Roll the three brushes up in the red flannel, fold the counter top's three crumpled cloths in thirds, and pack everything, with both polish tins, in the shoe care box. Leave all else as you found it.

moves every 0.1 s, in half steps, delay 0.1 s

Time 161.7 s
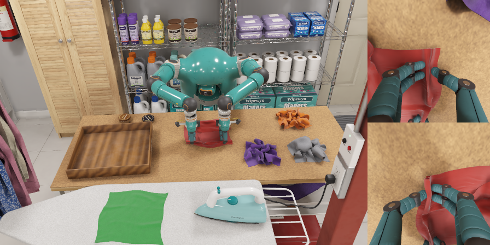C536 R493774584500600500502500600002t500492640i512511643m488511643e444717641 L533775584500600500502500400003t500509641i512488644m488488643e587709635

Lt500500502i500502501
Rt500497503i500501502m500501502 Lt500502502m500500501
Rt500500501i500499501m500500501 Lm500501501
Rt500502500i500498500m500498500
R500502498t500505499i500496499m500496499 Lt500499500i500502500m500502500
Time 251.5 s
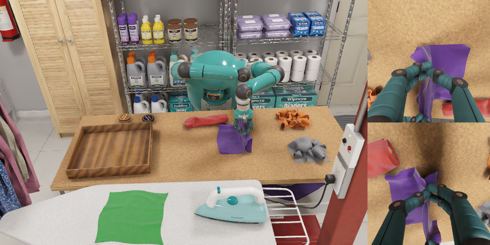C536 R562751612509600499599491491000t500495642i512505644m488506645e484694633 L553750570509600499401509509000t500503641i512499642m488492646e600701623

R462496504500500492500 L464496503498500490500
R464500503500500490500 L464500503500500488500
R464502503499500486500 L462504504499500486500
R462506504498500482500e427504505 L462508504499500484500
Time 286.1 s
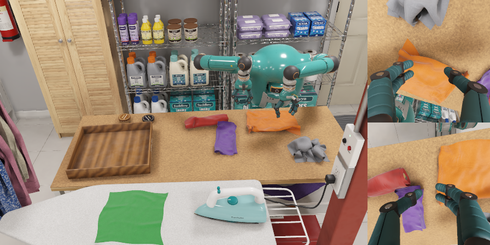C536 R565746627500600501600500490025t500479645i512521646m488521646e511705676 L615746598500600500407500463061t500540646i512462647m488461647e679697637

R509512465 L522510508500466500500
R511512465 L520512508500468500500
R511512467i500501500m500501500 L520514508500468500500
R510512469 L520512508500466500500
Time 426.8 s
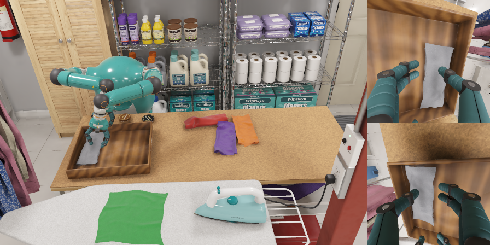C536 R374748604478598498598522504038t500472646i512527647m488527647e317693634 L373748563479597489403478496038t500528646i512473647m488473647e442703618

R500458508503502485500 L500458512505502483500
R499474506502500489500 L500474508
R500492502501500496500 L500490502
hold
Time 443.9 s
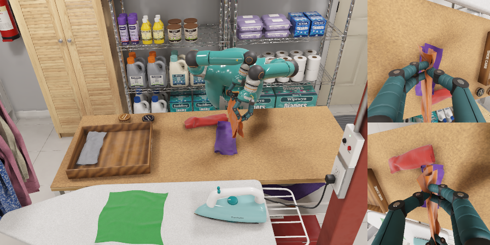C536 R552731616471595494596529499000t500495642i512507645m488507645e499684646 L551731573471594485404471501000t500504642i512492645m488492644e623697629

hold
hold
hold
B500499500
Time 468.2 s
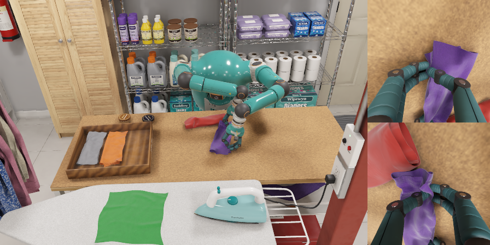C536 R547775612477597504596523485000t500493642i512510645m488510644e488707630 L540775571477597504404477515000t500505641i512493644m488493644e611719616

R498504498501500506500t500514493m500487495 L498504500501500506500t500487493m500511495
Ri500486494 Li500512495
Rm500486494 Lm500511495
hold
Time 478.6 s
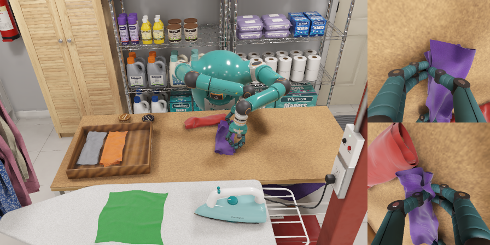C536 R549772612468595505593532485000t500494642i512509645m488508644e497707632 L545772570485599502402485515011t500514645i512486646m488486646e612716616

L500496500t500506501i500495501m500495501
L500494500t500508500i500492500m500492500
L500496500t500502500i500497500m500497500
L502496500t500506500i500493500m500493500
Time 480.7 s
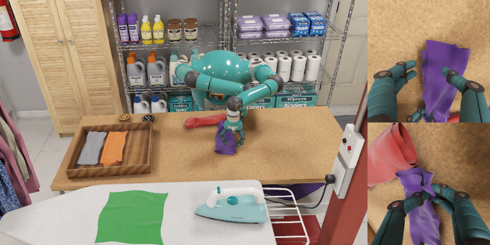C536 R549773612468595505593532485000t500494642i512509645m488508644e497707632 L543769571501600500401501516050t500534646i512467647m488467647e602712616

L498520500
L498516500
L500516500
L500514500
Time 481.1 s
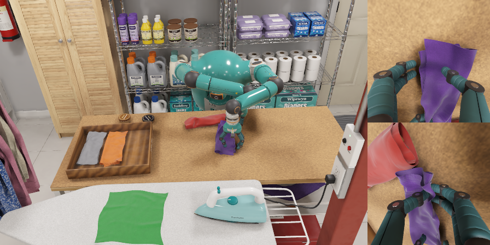C536 R549772612468595505593532485000t500494642i512509645m488508644e497707632 L542773571501600500401501516050t500534646i512467647m488467647e602714616

L500512500
L502512502
hold
L502510500t500498500i500502500m500502500
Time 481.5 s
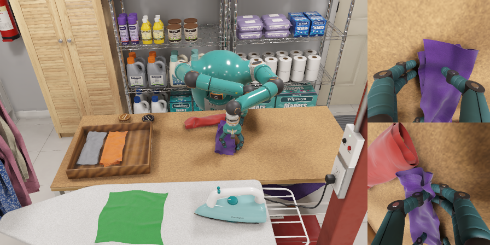C536 R549772612468595505593532485000t500494642i512509645m488508644e497707632 L542774571500600499401500516050t500534645i512467647m488467647e603714616

Lt500493499i500505499m500505499
L502510500501500496500t500498500i500502500m500502500
Lt500493499i500505499m500505499
Lt500498500i500501500m500501500
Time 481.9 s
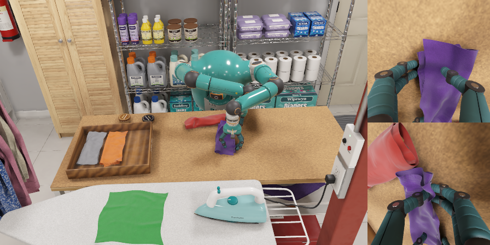C536 R549772612468595505593532485000t500494642i512509645m488508644e497707632 L542774571500600500401500516046t500533645i512470647m488470647e602715616

Lt500492499i500506499m500506499
Lt500498500i500502500m500501500
Lt500492499i500506499m500506499
Lt500498500i500501500m500501500
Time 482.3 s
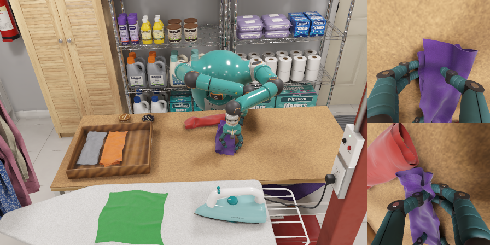C536 R549772612468595505593532485000t500494642i512509645m488508644e497707632 L542774571500600500401500516039t500531645i512475646m488475646e602715616

Lt500494499i500503499m500504499
Lt500489498i500507499m500507499
Lt500485497i500509498m500509498
Lt500480494i500513496m500513496
Lt500483495i500512497m500512497
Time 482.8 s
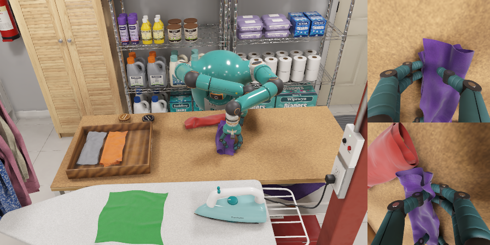C536 R549772612468595505593532485000t500494642i512509645m488508644e497707632 L542774571500600500401500516019t500519642i512483644m488483644e602715616

Lt500488497i500510498
Lt500496501i500506500m500505500
Lt500499501i500504500m500503500
Lt500500501i500503500m500503500
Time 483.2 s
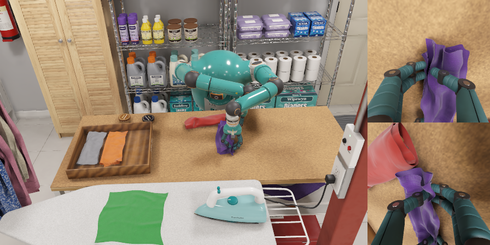C536 R549772612468595505593532485000t500494642i512509645m488508644e497707632 L543774571501600500401501516007t500512642i512487645m488488645e602715616

Lt500500501m500503500
hold
L500506500t500498500i500505499m500505499
Lt500493498i500509497m500509497
Lt500490496i500512496m500511496
Lt500486495i500514495m500514495
Lt500486494i500514495
Li500514495m500514495
Lt500486493i500515494m500515494
Lt500486493
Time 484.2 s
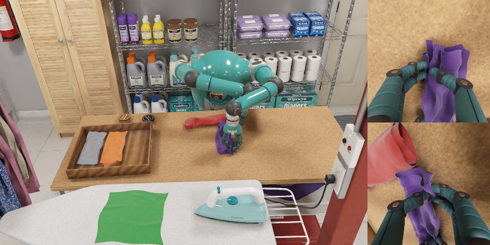C536 R549772612468595505593532485000t500494642i512509645m488508644e497707632 L543774571501600499401501516003t500510642i512490644m488490645e602715616

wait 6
R498494498 L498500500501500504500
R496488499500500498500 L498490500501500506500
R496484501499500496500 L496482501501500506500m500514494
R494482501 L494476499502500508500t500486493i500514494
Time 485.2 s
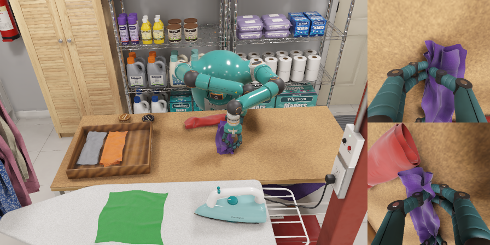C536 R548770612469595505594531485000t500494642i512509645m488508644e495706632 L542772571498600500401498516000t500509642i512492644m488492645e604714616

R492480502500500498500 L494472499502500508500m500513494
R490478500499500496500 L494472501501500506500
R490476500499500496500 L492472500499498506500i500512495
R488474500499500496500 L488470500497498507500m500513494
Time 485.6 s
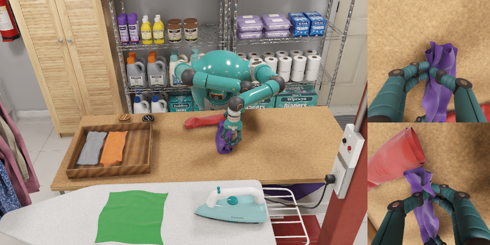C536 R546765612472596504595528485000t500494642i512509645m488508644e492703632 L540765571492600500401492515000t500509642i512493644m488492645e604712616

R484470503499498496500e477476507 L486468501497498507500
R482468502499498496500 L482466502497498507500t500485493
R480466500501498496500 L482464500497498507500i500512494
R480462500501498496500 L482462500495498507500m500513494
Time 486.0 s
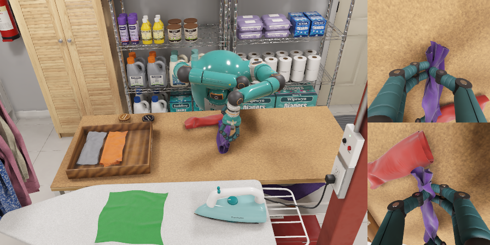C536 R543759612475597504596525486000t500494642i512509645m488508644e486699633 L537759571488599498402488514000t500509642i512493644m488493645e604709617

R475456499497496496500 L481458498495496507500i500513494m500514494
R473452497495494497500 L483452497495494505500t500485492
R474450495495492495500 L485448495493492506500
R480450492495492497500 L488448492493492506500t500484492i500513494
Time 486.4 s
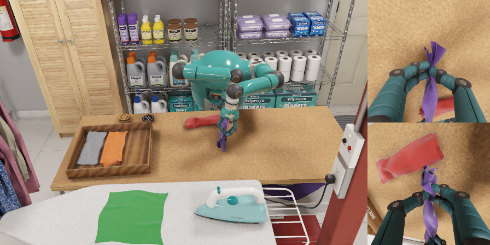C536 R538748612478598500597522490000t500494642i512509645m488508644e479694636 L533748571483598493402484510000t500509642i512494644m488493645e602705618

R488452490495494497500e489474515 L494452491495494503500
R496454491497496496500 L498454490494494501500m500514493
R498456492498496498500 L502456489
R500456492498496498500 L504458491496496501500i500514494m500515493
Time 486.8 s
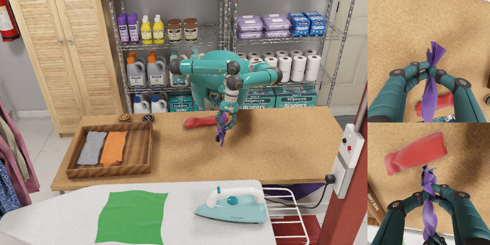C536 R536738610480598497598519493000t500494642i512509645m488508644e478690638 L532738568482598489402483507000t500509643i512494645m488493645e600700620

R500460492497496496500 L508462490494496501500
R500464492497498496500 L512464489496496499500
R501478494498498498500 L509478494498498498500t500483491
Li500514493
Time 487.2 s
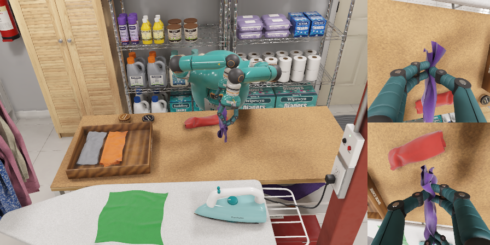C536 R536731608483598494598517495000t500494642i512509645m488508644e478687640 L534731567483597485402483505000t500509643i512494645m488493645e599697621

hold
hold
hold
hold
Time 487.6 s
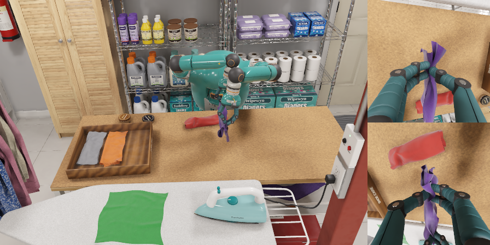C536 R536731608482598494598517495000t500494642i512509645m488508644e478687640 L534731567483597485402483505000t500509643i512494645m488493645e599697621

hold
hold
hold
hold
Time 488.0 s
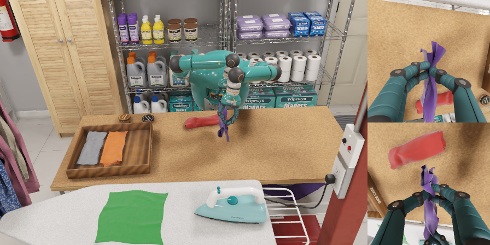C536 R536731608482598494598517495000t500494642i512509645m488508644e478687640 L534731567483597485402483505000t500509643i512494645m488493645e599697621

hold
hold
hold
hold
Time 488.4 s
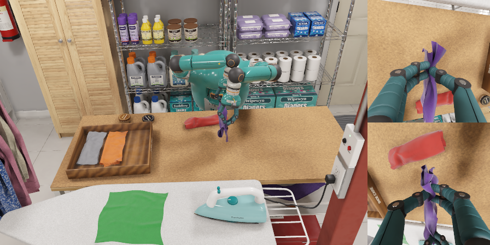C536 R536731608482598494598517495000t500494642i512509645m488508644e478687640 L534731567483597485402483505000t500509643i512494645m488493645e599697621

hold
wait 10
B500499500
B500497500
B501495500
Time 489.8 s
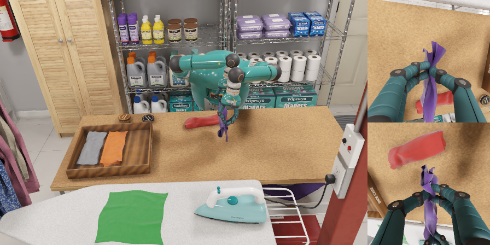C536 R536731608482598494598517495000t500494642i512509645m488508644e478687640 L534731567483597485402483505000t500509643i512494645m488493645e598697621

B501492500
B502489500
B502486500
B502483500
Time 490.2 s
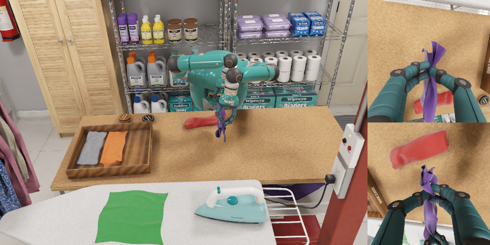C536 R531731608482598494598517495000t500494642i512509645m488508644e473687639 L529731566482597485402483505000t500509643i512494645m488493645e594697621

B502481500
B503479500
B503476500
B503474500
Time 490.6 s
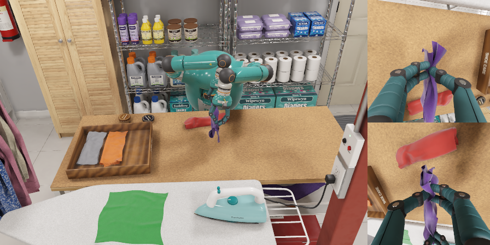C536 R522731607482598494598518495000t500494642i512509645m488508644e464687639 L520731566482597485402483505000t500509643i512494645m488493645e584697621

B504472500
B504470500
B504468501
B505466501
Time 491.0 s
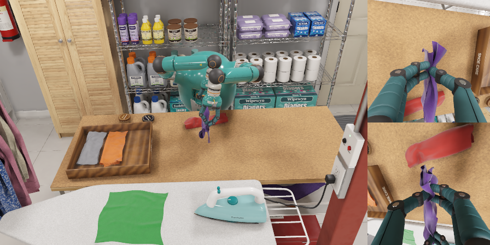C536 R511731607482598494598517495000t500494642i512509645m488508644e451687639 L509731566483597485402483505000t500509643i512494645m488493645e571697621

B505465500
B505464500
B505463500
B505462500
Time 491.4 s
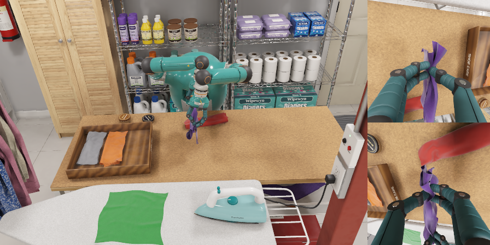C536 R495731607482598494598517496000t500494642i512509645m488508644e435687638 L493731566483597485402483505000t500509643i512494645m488493645e555697620

B505461500
B505461500
B505461500
B505461501
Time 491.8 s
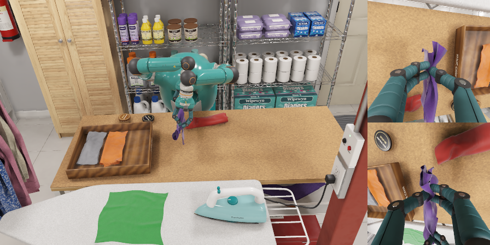C536 R478731606482598494598517496000t500494642i512509645m488508644e417687638 L476731565483597485402483505000t500509643i512494645m488493645e538697620

B505460501
B505461500
B505462500
B505462500
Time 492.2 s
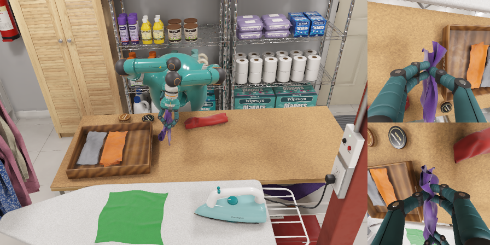C536 R460731606482598494598517496000t500494642i512509645m488508644e400687638 L459731565483597485402483505000t500509643i512494645m488493645e521697620

B505463500
B505464500
B504466500
B504467500
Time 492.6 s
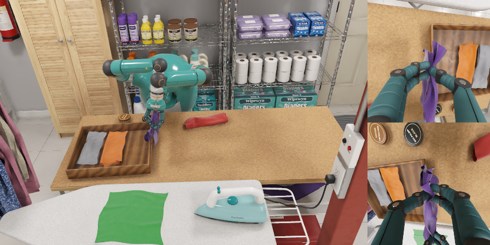C536 R444731606482598494598517496000t500494642i512509645m488508644e384687637 L442731564483597485402483505000t500509643i512494645m488493645e505697619

B504469500
B504471501
B504473501
B504475500
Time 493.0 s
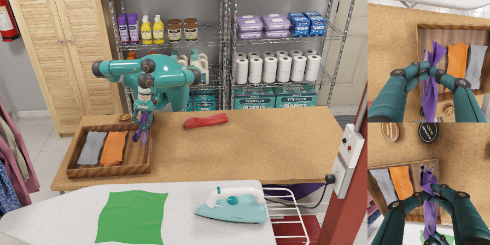C536 R431731605482598494598517496000t500494642i512509645m488508644e371687637 L429731564483597485402483504000t500509643i512494645m488493645e492697619

B503477500
B502480500
B502482500
B502485500
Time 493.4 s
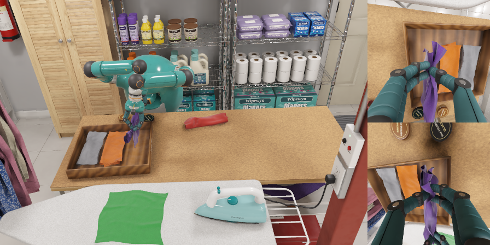C536 R420731605482598494598517496000t500494642i512509645m488508644e362687637 L419731564483597485402483505000t500509643i512494645m488493645e483697619

B502487500
B501490500
B501493500
B501496500
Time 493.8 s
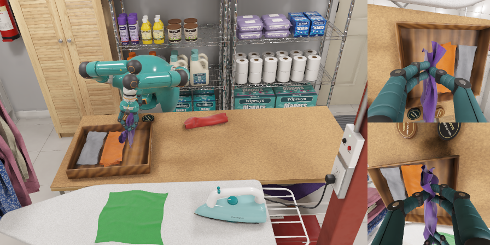C536 R415731605482598494598517496000t500494642i512509645m488508644e357687637 L414731564483597485402483504000t500509643i512494645m488493645e478697619

hold
hold
hold
hold
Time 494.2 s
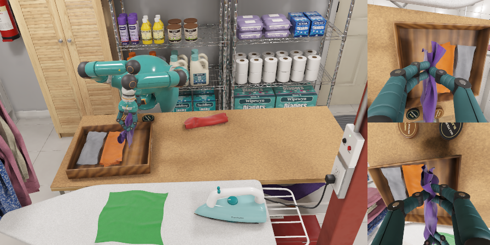C536 R415731605482598494598517496000t500494642i512509645m488508644e357687636 L414731564483597485402483504000t500509643i512494645m488493645e478697619

hold
hold
hold
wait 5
R481502498500498500500 L482502500500498500500
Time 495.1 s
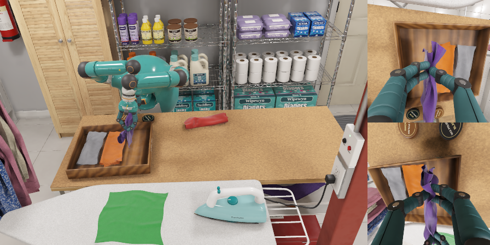C536 R415731605482598494598517496000t500494642i512509645m488508644e357687637 L414731564483597485402483504000t500509643i512494645m488493645e478697619

R462506494500496500500 L463504498500496500500
R456510493500494500500 L456508497500494500500
R460512494500494500500 L463512498500494500500
R468514494500494500500 L471516498500494500500
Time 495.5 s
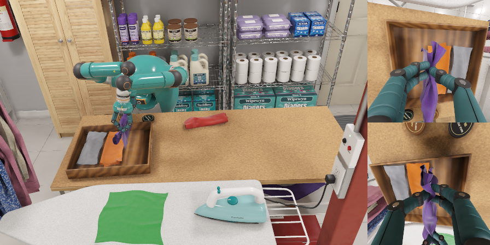C536 R407733604483598493598517500000t500494642i512509645m488508644e349689636 L406733563483597485401483501000t500509643i512494645m488493645e470698619

R473516497500494500500 L473518499498494500500
R477524499 L477524499
R482530500 L482530500
R485538499e482510500 L485538499
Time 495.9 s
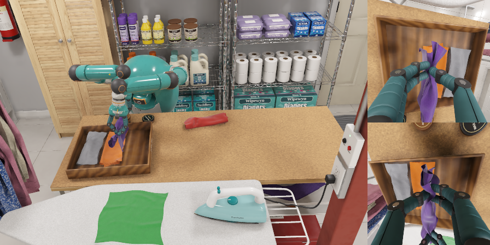C536 R401739603483598493598517502000t500494642i512509645m488508644e343692636 L400739563483597484401483498000t500509643i512494645m488493645e467700618

R487542499 L488544500500500502500
R490542500 L490544500
R494538499 L494536499
R502530500 L502530500
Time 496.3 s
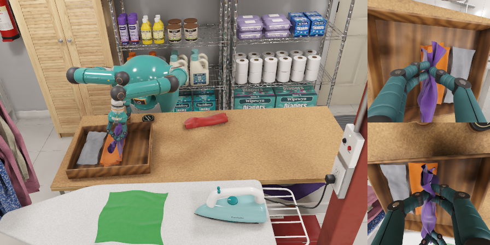C536 R400747603483598493598517502000t500494642i512509645m488508644e340695635 L398747563483597484402482498000t500509643i512494645m488493645e467705616

R511524502 L511524502
R519520502 L518518500
R522518499 L523518501
R526520499 L529520500
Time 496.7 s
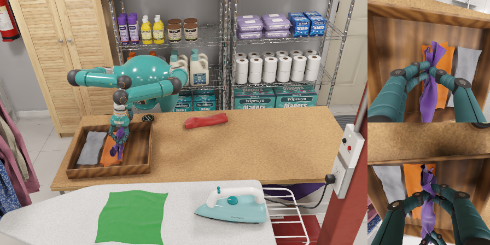C536 R403751603483598493598517502000t500494642i512509645m488508644e343697633 L402751563483597484402482498000t500509643i512494645m488493645e472707615

R531520502 L533520499
R535522503 L535522501502500500500
R537522500 L537522502
R537522500500500498500e529502494 L537522500502500498500
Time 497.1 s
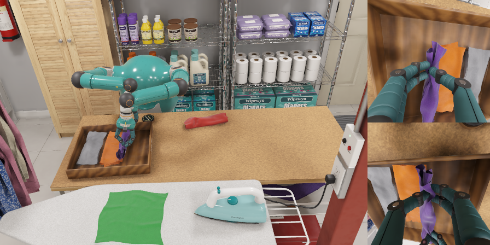C536 R410756603483598493598518502000t500494642i512509645m488508644e349700631 L409756563483597484402482498000t500509643i512494645m488493645e481709615

R537522500499500496500e525504495 L535524501499500496500
R533522499499500494500 L531524502499500494500
R529524500499500494500 L529524500501500494500
R523520501499500494500 L522520499501500496500
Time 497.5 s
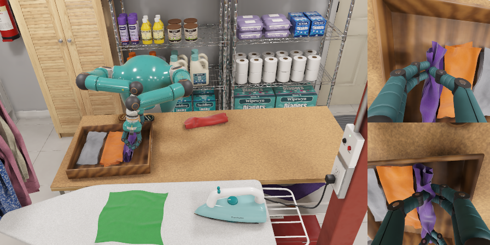C536 R418761603486599493599514502000t500494642i512509645m488508644e354702630 L416761563487598484401486498000t500509643i512494645m488493645e486710615

R519520502 L519520502501500496500
R515518501501500496500 L516518501501500496500
R514516499501500494500 L515516501499500496500
R512514500 L512514500499500496500
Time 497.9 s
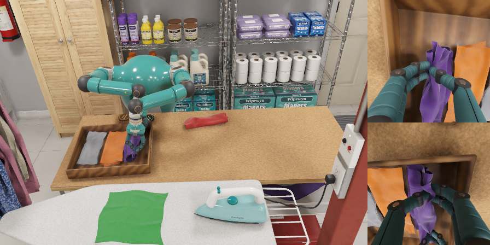C536 R421765604490599493599510502000t500494642i512509645m488508644e355704629 L420765564489598484401489498000t500509643i512494645m488493645e489712615

R508512500499500496500 L508512500501500496500
R504508499 L504508499501500496500
L500502500
hold
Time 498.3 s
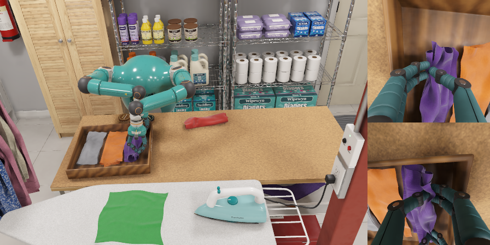C536 R423767603491599493600509502000t500494642i512509645m488508644e355705628 L421767564492598485400492498000t500509643i512494645m488493645e488712614

hold
hold
R496498501t500512494i500488495m500489495 L498498500t500485493i500512494m500513494
R494496501t500503499i500496499m500497499 L496496499t500494498i500503498m500504498
R496496501t500492502i500505501m500506501 L494494499t500505502i500492501m500494501
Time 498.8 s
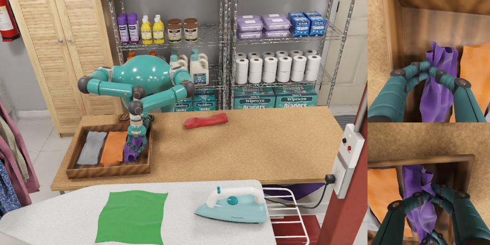C536 R422766604491599493600509502000t500494642i512509645m488508645e354705628 L421766564492598485400492498000t500509643i512494645m488493645e488712614

R496496499t500488504i500508502m500508502 L494496499t500508502i500491501m500492501
R496494499t500483504i500512502m500513502 L494496499t500514502i500485501m500486501
R494494499t500490502i500507501m500507501 L496496501t500507501i500493501m500493501
R494496501t500492500i500507500m500507500 L496494501t500508501i500491501m500491501
